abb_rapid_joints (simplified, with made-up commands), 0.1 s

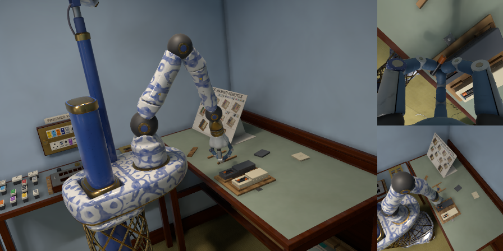R joints 26 27 12 139 18 8 42, 389 -57 77, 16 9 -98, 26 -97 -5, 7, tips 0 -15 133, 8 7 131, -7 7 131. Torso joints 584. Base. Camera -424 -1153 760, 48 81 -34, 83 -55 -13
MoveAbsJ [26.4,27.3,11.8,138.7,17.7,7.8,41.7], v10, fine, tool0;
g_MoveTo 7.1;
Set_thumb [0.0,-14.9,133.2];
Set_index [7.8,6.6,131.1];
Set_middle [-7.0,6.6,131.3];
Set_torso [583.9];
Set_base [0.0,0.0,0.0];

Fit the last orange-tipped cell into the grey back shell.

MoveAbsJ [37.4,29.9,14.3,138.2,22.5,6.8,42.3], v500, fine, tool0;
g_MoveTo 0.0;
Set_thumb [0.0,-6.9,127.3];
Set_index [7.2,1.6,129.2];
Set_middle [-7.0,0.6,129.8];
